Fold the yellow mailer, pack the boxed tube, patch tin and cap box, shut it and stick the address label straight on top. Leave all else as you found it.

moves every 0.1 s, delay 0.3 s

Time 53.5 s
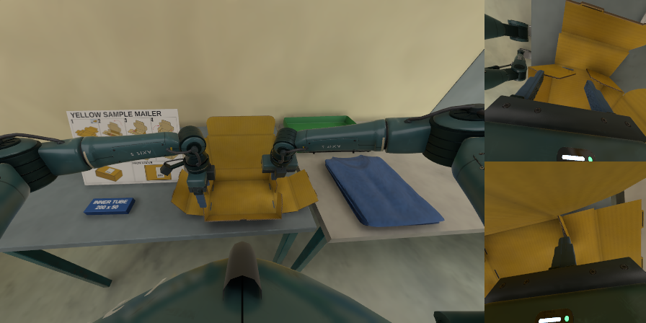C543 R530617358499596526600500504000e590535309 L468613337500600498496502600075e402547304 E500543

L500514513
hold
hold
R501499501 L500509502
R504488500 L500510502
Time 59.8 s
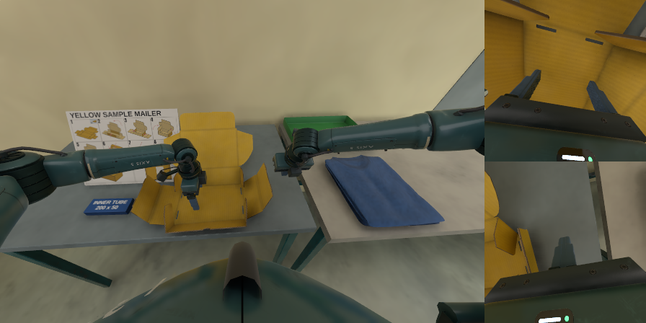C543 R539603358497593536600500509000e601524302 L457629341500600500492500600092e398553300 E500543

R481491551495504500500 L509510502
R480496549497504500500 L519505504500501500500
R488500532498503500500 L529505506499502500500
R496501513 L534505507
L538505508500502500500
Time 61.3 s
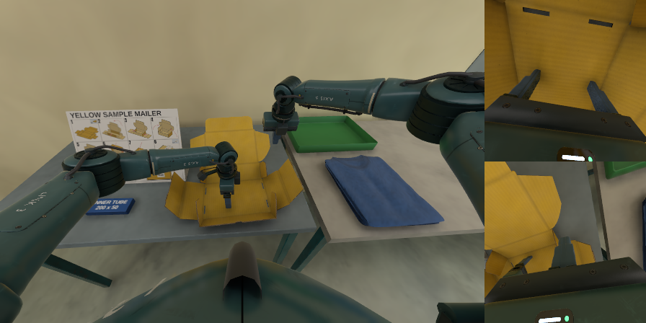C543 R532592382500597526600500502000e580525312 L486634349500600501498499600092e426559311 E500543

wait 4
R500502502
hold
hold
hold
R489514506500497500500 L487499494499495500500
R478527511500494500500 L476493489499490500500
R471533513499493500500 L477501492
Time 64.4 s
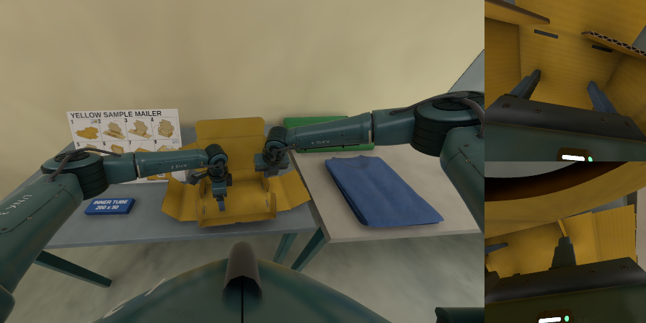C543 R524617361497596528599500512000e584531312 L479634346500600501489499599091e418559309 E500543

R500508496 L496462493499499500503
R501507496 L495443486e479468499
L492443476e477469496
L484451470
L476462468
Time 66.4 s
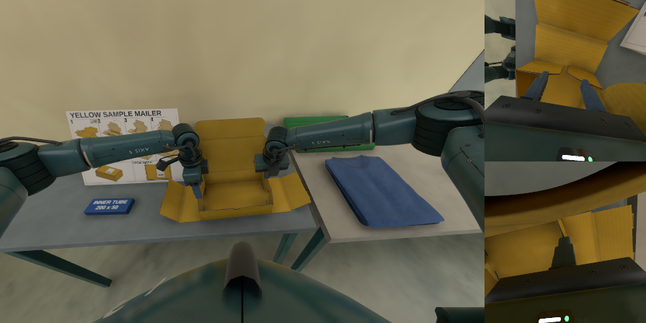C543 R524617360497596527599500512000e584531311 L461615343500600499488501599063e401548302 E500543

R522461495499500506516
R534468495499500508500e542485476
R541478498499500509525
R545491501499500510500
R547500504499500511519
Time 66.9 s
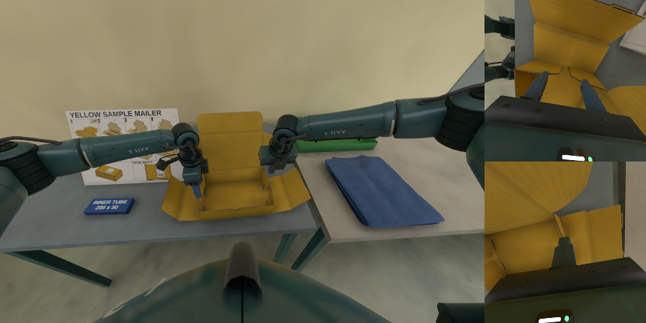C543 R528606357493597525599504512000e592526307 L461615343500600499488501599063e401548302 E500543

R547510504499500511500
R545516505499500512513
R542524505499500512500
R536528504499500511500
R522520503
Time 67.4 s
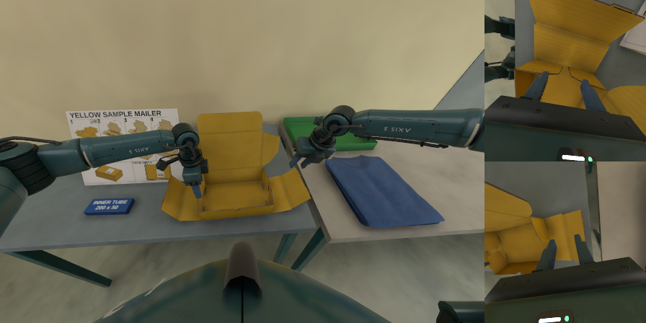C543 R554602358474593524596524512040e616531289 L461615343500600499488501599063e401548302 E500543

R508507502500500502500
R500500501
hold
hold
hold
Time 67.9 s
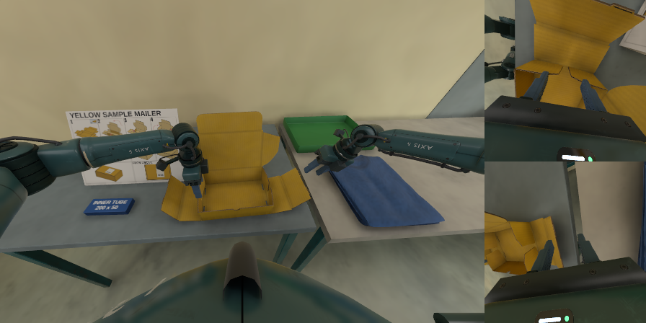C543 R566611360463590523593536511047e620537285 L461615343500600499488501599063e401548302 E500543

hold
R499500499
hold
hold
R500500500
hold
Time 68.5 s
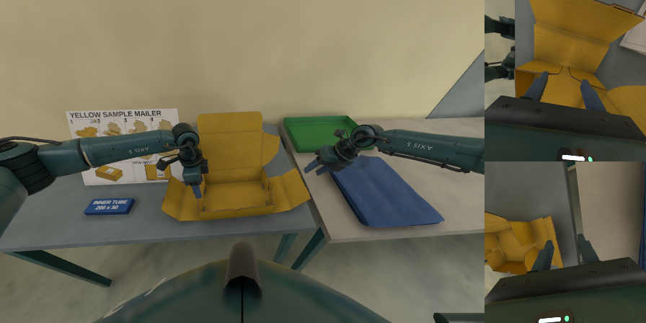C543 R566611360463590523593535511047e620537284 L461615343500600499488501599063e401548302 E500543

R500504500
R502525499e497508504
R501546498500501501500e495515506
R492550498e491518510
R480537498500501502504e489515512
R473509497500500503500
R471486496499500503505
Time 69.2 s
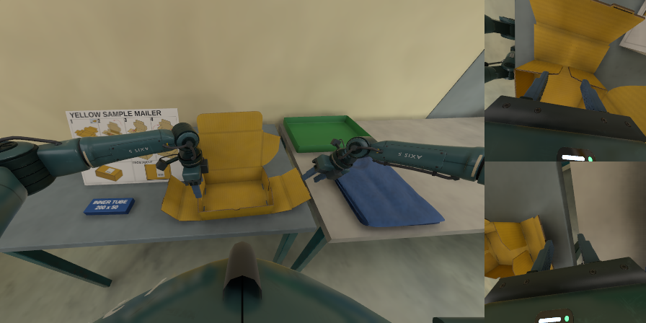C543 R566623359463590523593536510047e619540286 L461615343500600499488501599062e401548302 E500543

R470472498500500505500
R469472497499500508506
R466477496499500510500
R462482496499500511505 L500503499500500500490
R459490496498499511500 L500506499
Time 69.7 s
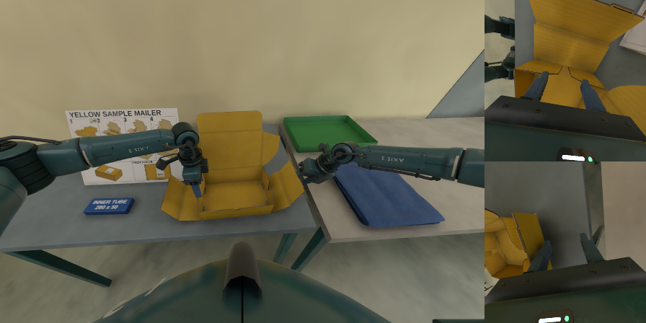C543 R552621357456587523590543510060e616542290 L461615343500600499488501599063e401548302 E500543

R459497496498499510500e488506512 L500510498
R460502496498499508500 L500509499e502501501
R464505496497498505500
R477504498
R490504499499499501503
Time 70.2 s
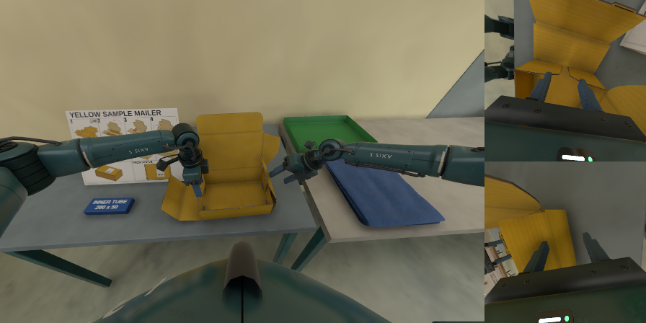C543 R532615356441578521581559509066e612543293 L461615344500600500487500599052e400548303 E500543

R497502500500500500503
R499503500
hold
hold
hold
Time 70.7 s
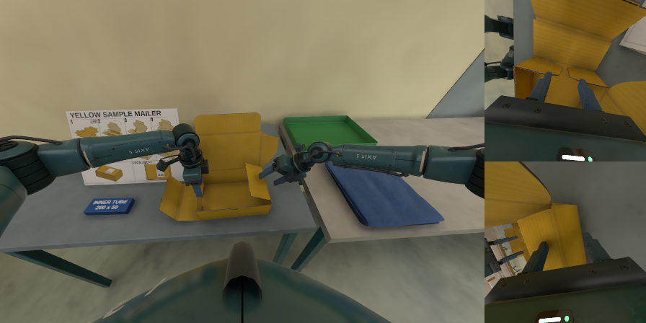C543 R524616355438576518578562509069e608545297 L462615344500600500487500599052e401548303 E500543

hold
R489503499499499498500 L500510498499500500492
R479505498499499496493
R478510499504502488500 L499510498
R487513500509505479492 L499508499
R494514501513505475500
R498515502514505475500e462478519
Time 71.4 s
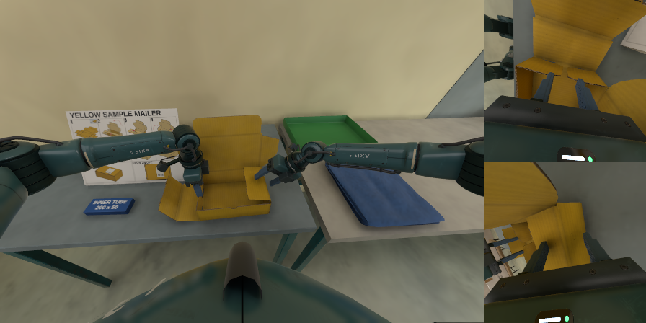C543 R519617354440578518580559509063e605544300 L462616343500600500487500599043e401548303 E500543

R500517503515505475500e465498516
R500518503516504474483
R501515503513502479500
R505509503508501487476e485508505
R506506502503500495500e498509501
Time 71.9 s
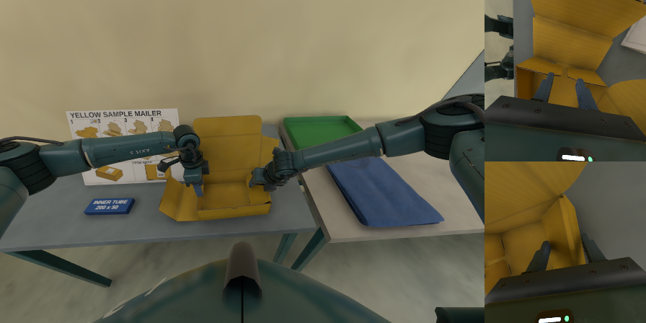C543 R516626353483589543599513511051e583533312 L462616343500600500487500599043e401548303 E500543

R506503501500500499490
R506502501499500500490
R510501501500500499490
R510500502500501498490
R508499502499501497490
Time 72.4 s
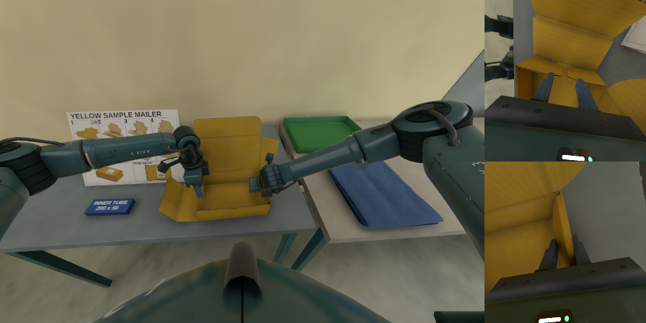C543 R518628354494586550599501511027e580536313 L462617343500600500487500599043e401549303 E500543

R506499502499501497490
R505500502500501497491
R504501502500501497492
R502501501500501498494
R501501501499501498495
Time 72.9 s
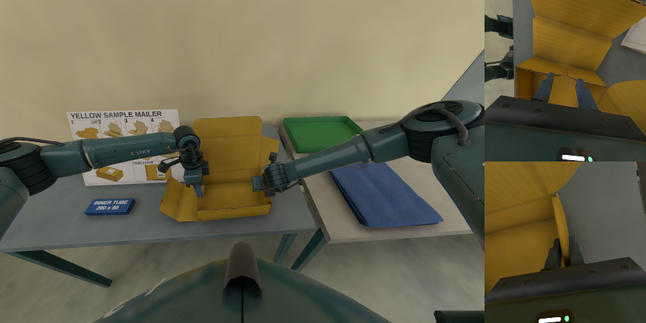C543 R521628354493586550599502511012e583535312 L462617344500600500487500599043e401549303 E500543

R501501501499501499495
hold
R501501501499501499508
hold
hold
R501505501500500499508
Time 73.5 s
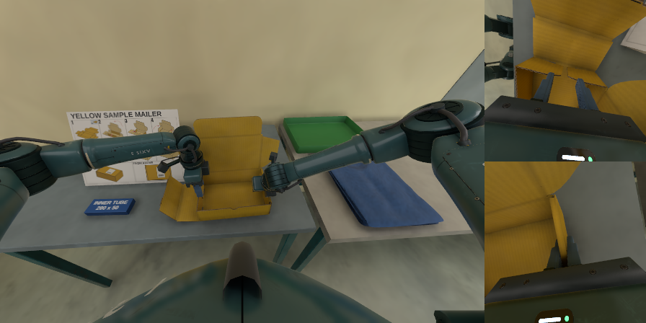C543 R521628354494586550599501511009e582535312 L462617344500600500487500599043e401549303 E500543

R501512502
R501518502500500498500
R503521501500501496508e494516502
R504520500500501493500e493517502
R506522500500501490508e488520503
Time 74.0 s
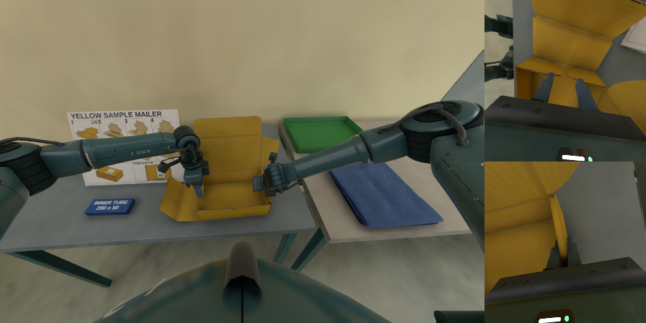C543 R521629355494586550599500511010e582536313 L462617344500600500487500599043e401549303 E500543

R506523501501501491508e487519503
R506523501501502493508
R506522501501503495508
R505522501501503495510
hold
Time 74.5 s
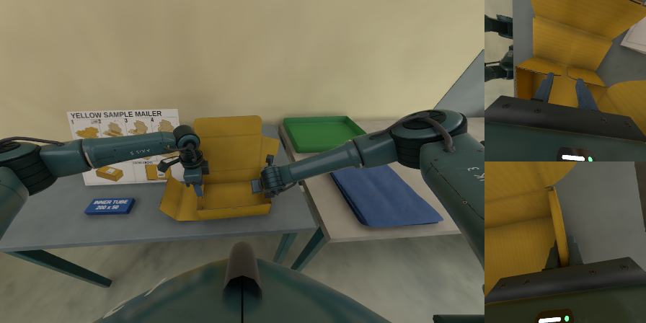C543 R521631355498587550599494513013e581540314 L462617344500600501487499599043e401549304 E500543

hold
R503520502
hold
R503519502504502499497
R502519502504502499496
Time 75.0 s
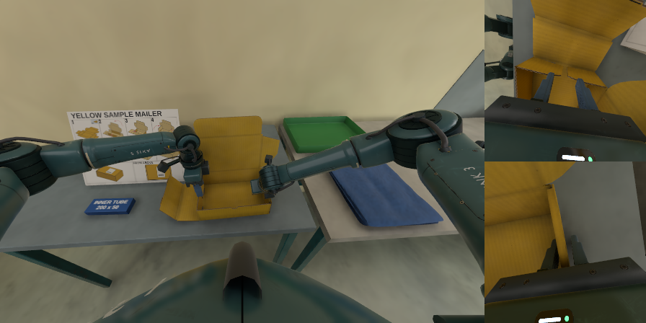C543 R522632355502588548599491513023e579540314 L462617344500600501487499599043e401549304 E500543

hold
R502520502504501499497
hold
R503519502504502498497
hold
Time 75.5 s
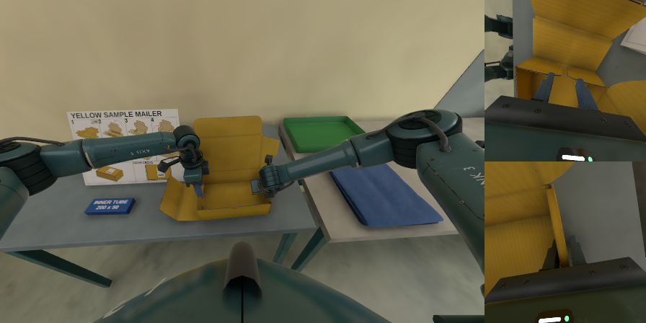C543 R522632355502588548599491512018e579539314 L462617344500600501487499599042e401549303 E500543

R504519502504502497500
R502515502504502500500
R499508502503502506500
R498506502503502507500
R499506502
hold
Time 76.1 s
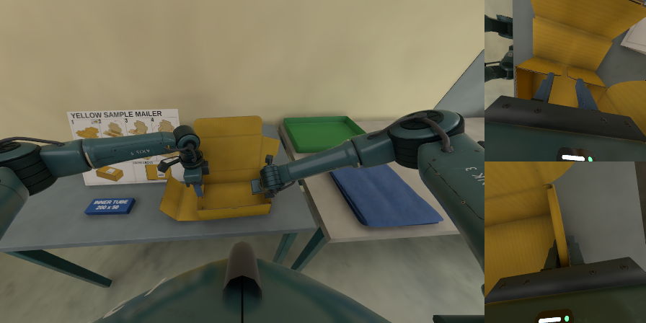C543 R522632355500588547599494513015e580539313 L462617344500600500487500599042e401549303 E500543

hold
R500508501 L500496499
R500510501 L498485499499504500500
L488479500503522501500
L476481501506541503500
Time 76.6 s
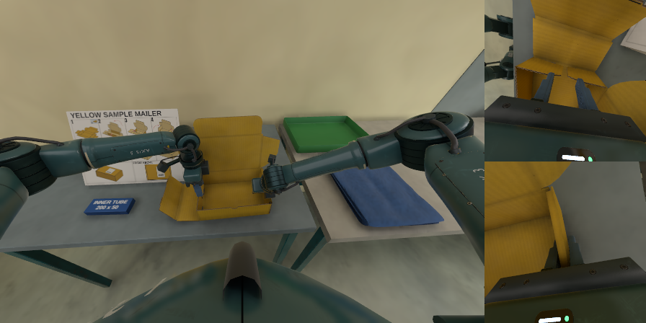C543 R521631355495587548599499511014e583540312 L462616344500600500487500599042e401548303 E500543

L467486502508551503500
L463489502509552503500
L456495502512552502500
L450500502513551501500
L449505502513548500500
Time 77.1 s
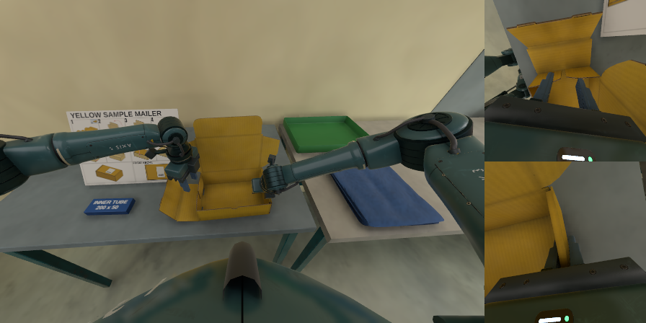C543 R521631354495587548599499511014e583540312 L451607343499600509544492589044e389543294 E500543

L452506502513544500503
L458517501511533495500
L465533500507519489500
L481543500504508489500
L502543502503502493500e502510503
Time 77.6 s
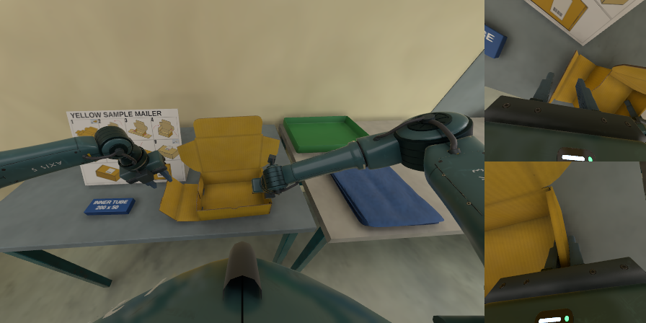C543 R521631354495587548599499511014e583540312 L427608343515595528595478522047e372543269 E500543

R501509501502500501500 L521528503501501496500e506507514
L529507504500500498507
L531488504500500497500
L532480504501500494512
L534480505501500491500
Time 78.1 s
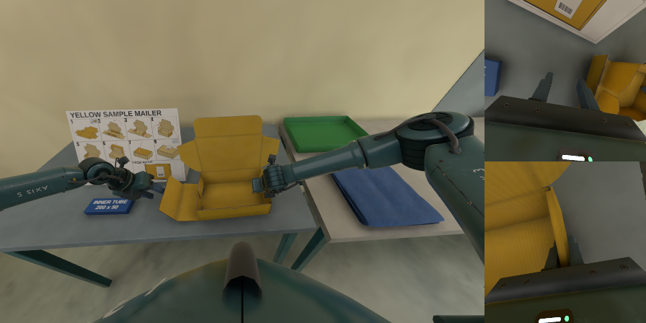C543 R521631354495587548599500511014e583540312 L424624343531590531593464510047e372546267 E500543

L537484505501500489506
L538491505501500488500
L540497505501500488500
L539502505499501489500
L537505504498502491500e512506519
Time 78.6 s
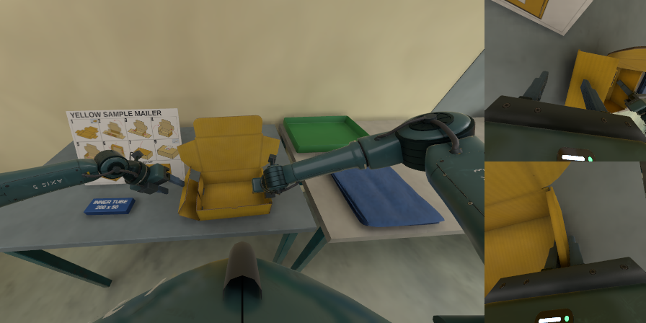C543 R521631354495587548599500511014e583540312 L442615346544584533587451509066e374547273 E500543

L527505503498502494500e510505515
L513503502499501498503
hold
hold
hold
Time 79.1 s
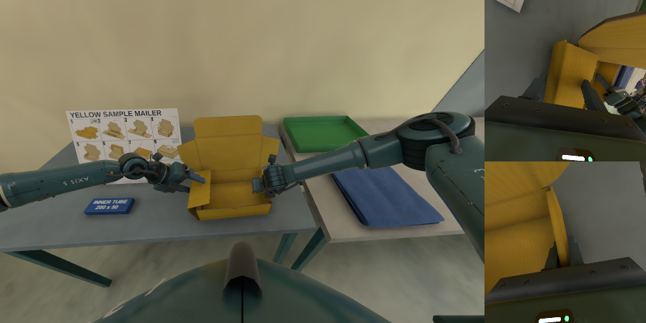C543 R521631354495587548599500511014e583540312 L459616347557576531578438509066e379550280 E500543

hold
hold
hold
hold
hold
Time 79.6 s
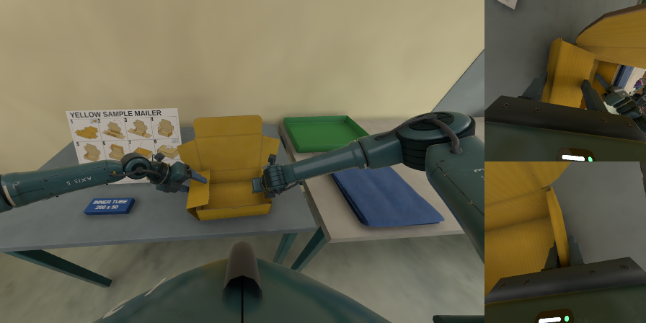C543 R521631354495587548599500511014e583540312 L460616347557576530578438509069e379550280 E500543

hold
L500502502
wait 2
L502502502500500501497
L510503502500500504500
L517505503501499509494
L516509502503497517500
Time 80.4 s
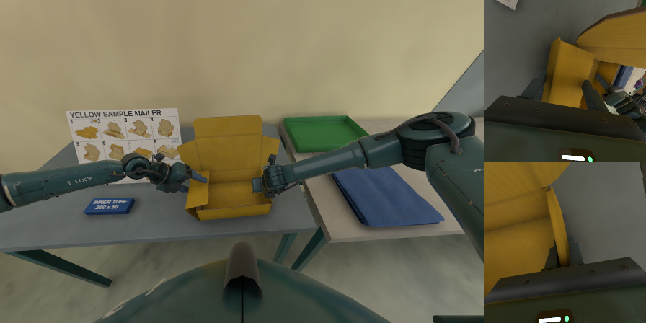C543 R521631354495587548599500511014e583540312 L460616347557577530578438509069e379550280 E500543

L510513501506495524500
L505516501508495527497
L503517502509496528495
L501519502509497528500
L500519501508498525486
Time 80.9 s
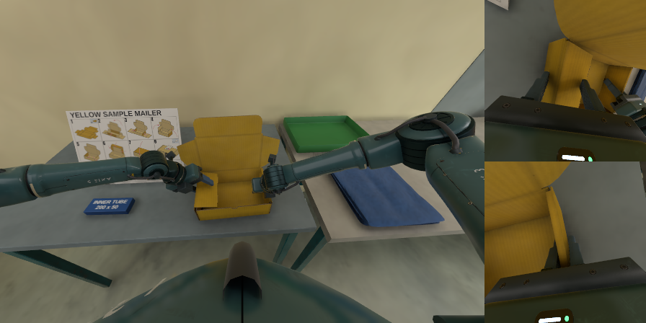C543 R521631355495587548599500511014e583540312 L465619348537586535590457509060e386550289 E500543

L497514501506498517500
L496508500502500507478
L494505500500500502500
L494503500500500500490
L493503500500500500490
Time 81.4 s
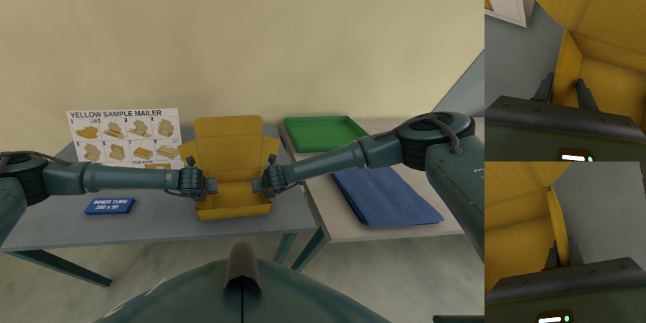C543 R521631355495587548599500511014e583540312 L464627348495586550599500511039e400553301 E500543

L491502499499500500490
L493501500499500501490
L494499501499499501490
L496499501500499501491
L497499501500499501492
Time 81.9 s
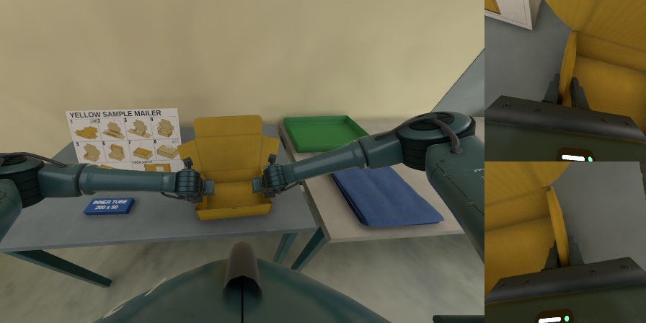C543 R521631354495587548599500511014e583540312 L462627348496586550600499510021e398553300 E500543

L498500501500500501494
L498500502500500500494
L499501502500500500495
L499501502500500500495
L499500501500500500495
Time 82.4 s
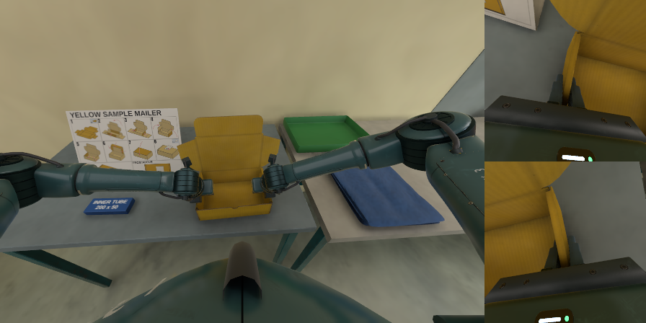C543 R521631354495587548599500511014e583540312 L461626347495587550599500510010e397552299 E500543

hold
hold
hold
hold
hold
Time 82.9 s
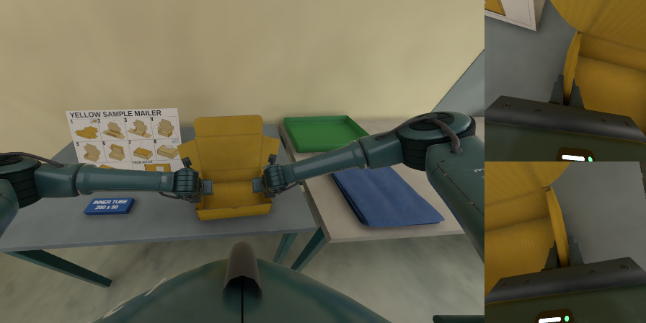C543 R521631354495587548599500511014e583540312 L460626347495587550599500510009e397552299 E500543

hold
L500500501500500499508
L500501501
L500508501
L499515501500500500508
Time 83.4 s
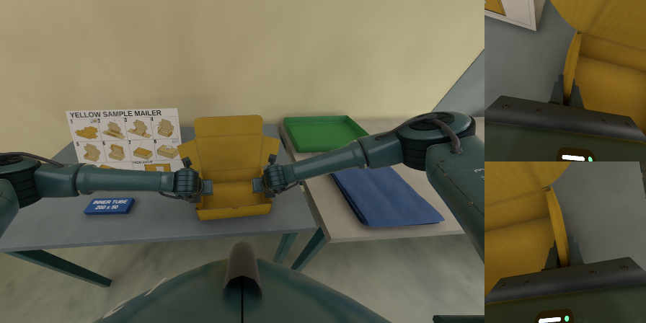C543 R521631354495587548599500511014e583540312 L460626347495587550599500510008e397552299 E500543

L499518501499500503500
L497521500498500505508
L496522500498499507500
L494525500499499509508
L495524500499500508508
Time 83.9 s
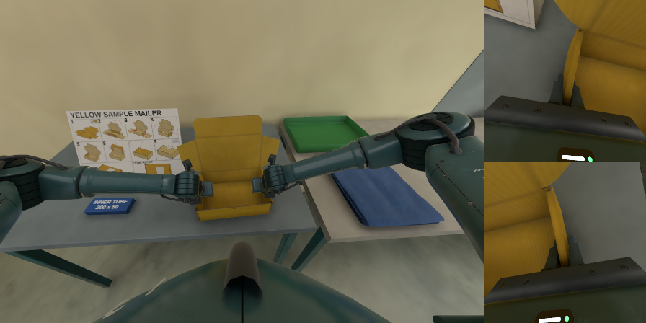C543 R521631355495587549599500511014e583540312 L460629348494586550600501510010e398554300 E500543

L495522500500499506508
L495522501501498505508
L496521501501498505510
L496521501
hold
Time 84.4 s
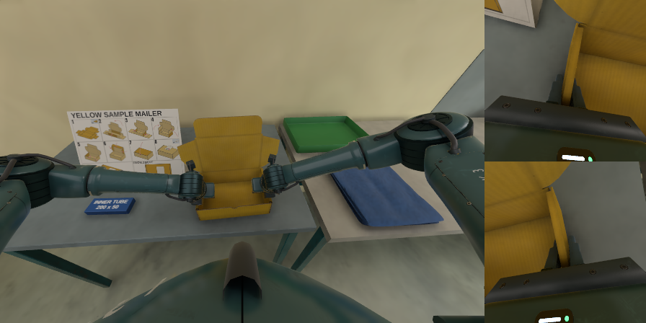C543 R521631355495587549599500511014e583540313 L460631348490587548599506509013e400554302 E500543

hold
R500508500501500500512 L497519502503498502500
R500501500 L499509502503498498500
R499491499502500500515 L501496502504498495512
R499476499 L501481503505498495500
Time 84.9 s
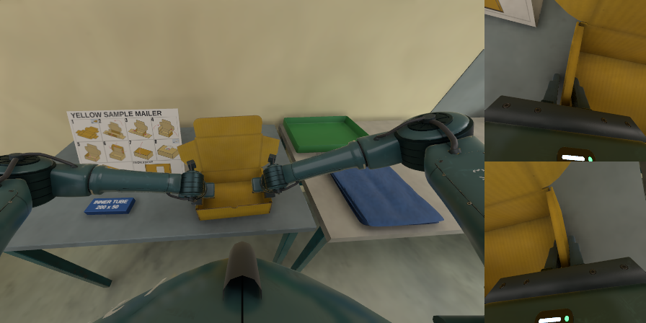C543 R521631355495587549599500511016e583540313 L459631348489588547599508509023e400554302 E500543

R498464500502500501509 L502466503504499496520
R499461500 L501457501
R499464500 L500458500
R500477500 L500473500
L500490500
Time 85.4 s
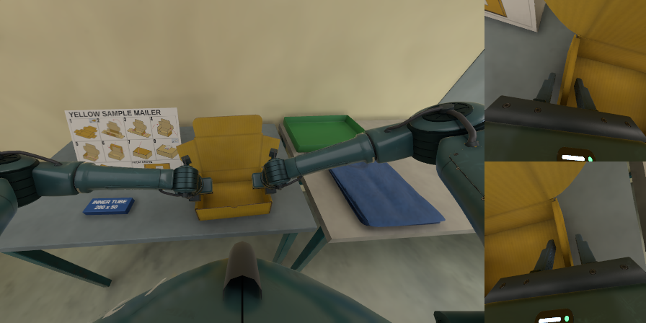C543 R521622354495587550599500510044e585534311 L460623347495587549599500511042e396551299 E500543

hold
R500501500 L500501500
hold
hold
L500501499
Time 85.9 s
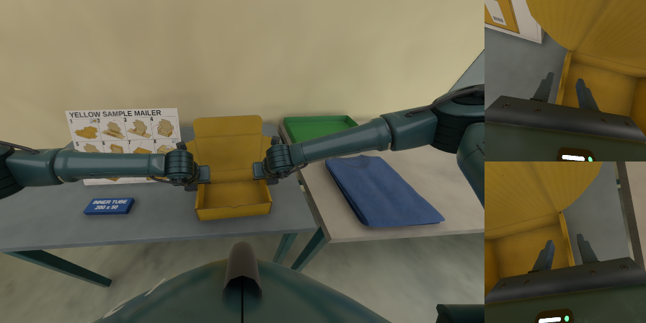C543 R521612354495587550599500510044e587528309 L460612347495587549599500511044e395545298 E500543

hold
L500500499
hold
hold
hold
